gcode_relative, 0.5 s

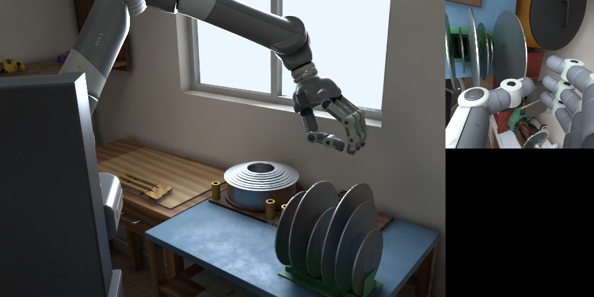R 88 -623 355, -31 -35 -88, -60 -65 47, 14, tips 0 7 164, 30 45 178, 0 45 178, -30 45 178. Base. Camera -883 -262 721, 94 -9 -34, -11 -99 -4

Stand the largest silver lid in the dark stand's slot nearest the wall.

G91 G1 X2.0 Y0.9 Z0.4
M100 (base) 14.5 -0.7 -6.0
